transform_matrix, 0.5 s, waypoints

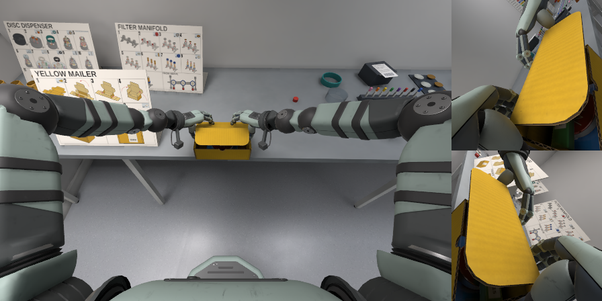R 596 -58 924, 20 23 -95, 62 72 31, 69, tips 12 -2 104, 18 80 105, 3 79 105, -11 80 102. L 603 84 917, 20 -24 -95, -59 74 -31, 71, tips 13 2 104, 17 -82 105, 3 -79 105, -11 -80 102. Base. Head 0 55. Camera 128 0 1464, 57 0 -82, 0 -100 0
right matrix: -0.758 0.619 0.205 0.596 0.652 0.721 0.234 -0.058 -0.002 0.311 -0.950 0.924; gripper: 0.069; thumb: 0.012 -0.002 0.104; index: 0.018 0.080 0.105; middle: 0.003 0.079 0.105; ring: -0.011 0.080 0.102
left matrix: -0.780 -0.593 0.198 0.603 -0.625 0.741 -0.244 0.084 -0.002 -0.314 -0.949 0.917; gripper: 0.071; thumb: 0.013 0.002 0.104; index: 0.017 -0.082 0.105; middle: 0.003 -0.079 0.105; ring: -0.011 -0.080 0.102
base: 0.000 0.000 0.000
head: 0.000 0.960

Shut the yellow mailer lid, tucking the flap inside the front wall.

right matrix: -0.722 0.665 0.189 0.594 0.691 0.693 0.205 -0.077 0.006 0.279 -0.960 0.952; thumb: 0.014 -0.001 0.105; index: 0.018 0.080 0.106; middle: 0.003 0.081 0.105; ring: -0.011 0.082 0.102
left matrix: -0.779 -0.596 0.194 0.603 -0.627 0.742 -0.238 0.084 -0.002 -0.307 -0.952 0.915; gripper: 0.056; thumb: 0.014 0.000 0.105; index: 0.018 -0.077 0.106; middle: 0.003 -0.078 0.105; ring: -0.011 -0.078 0.102
head: 0.000 0.958
